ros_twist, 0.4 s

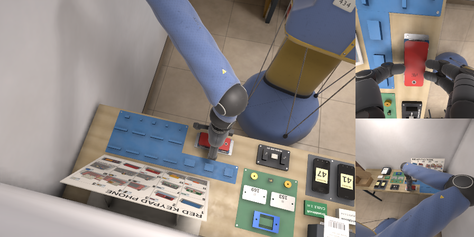R 679 -251 35, -3 1 -100, -97 -22 2, 42, tips 0 -32 158, 15 32 159, -15 32 160. Base. Camera 1007 -214 1012, -33 -20 -92, -46 89 -3

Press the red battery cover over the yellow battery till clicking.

twist: {linear: {x: 0.000, y: 0.000, z: 0.009}, angular: {x: 0.00, y: 0.00, z: 0.00}}
gripper: {position: 0.026}
thumb: {thumb_x: 0.000, thumb_y: -0.035, thumb_z: 0.016}
index: {index_x: 0.000, index_y: 0.026, index_z: 0.011}
middle: {middle_x: 0.000, middle_y: 0.029, middle_z: 0.013}
cmd_vel: {linear: {x: 0.000, y: 0.000}, angular: {z: 0.000}}
